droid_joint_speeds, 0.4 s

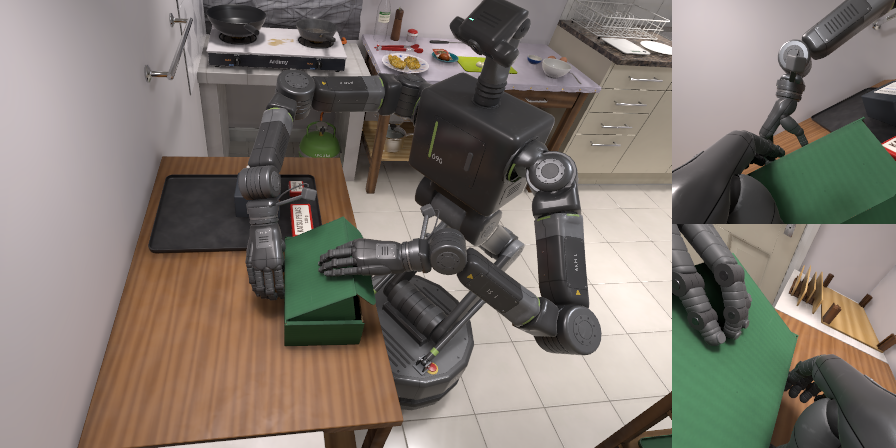R joints 101 24 -106 71 118 -43 -12, 591 -26 64, -16 12 -98, 62 79 0, 60, tips 13 9 124, 20 85 125, 4 84 125, -13 85 121, -28 87 109. L joints 47 43 -40 123 54 -53 28, 477 60 120, 19 -46 -87, -75 50 -43, 96, tips 15 13 122, 21 -101 126, 4 -107 125, -12 -107 122, -28 -104 103. Torso joints 234. Base. Camera 934 473 801, -52 -53 -68, -77 63 10

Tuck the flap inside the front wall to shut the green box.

[0.00, 0.00, 0.00, 0.01, 0.00, 0.00, 0.01, 0.37, 0.002, -0.002, 0.000, 0.000, 0.000, 0.000, 0.000, 0.000, 0.000, 0.000, 0.000, 0.000, 0.000, 0.000, 0.000, 0.17, -0.22, -0.08, -0.27, -0.01, -0.05, -0.07, 0.00, 0.001, 0.003, -0.002, 0.000, 0.000, 0.000, 0.000, 0.000, 0.000, 0.000, 0.000, 0.000, 0.000, 0.000, 0.000, 0.000, 0.000, 0.000, 0.000]
